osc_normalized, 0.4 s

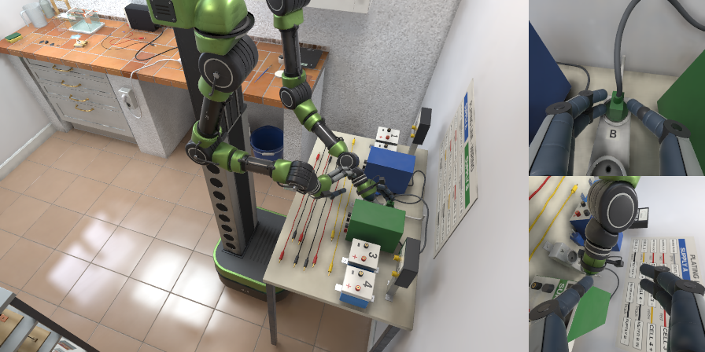R 419 -87 230, 65 70 -29, 16 25 96, 64, tips 0 -42 146, 12 40 147, -12 40 147. L 589 2 68, 82 12 -57, 11 -99 -4, 27, tips 0 23 145, 12 -21 147, -12 -21 146. Base. Camera 480 -906 1180, -28 59 -76, 92 38 -4

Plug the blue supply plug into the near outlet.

[-0.010, 0.005, 0.012, 0.072, 0.083, -0.050, 0.38, 0.000, 0.087, 0.000, 0.000, -0.087, 0.000, 0.000, -0.085, 0.000, -0.139, 0.009, 0.105, 0.006, -0.002, -0.051, 0.04, 0.000, 0.101, -0.001, 0.000, -0.100, -0.002, 0.000, -0.099, -0.002, 0.000, 0.000, 0.000]
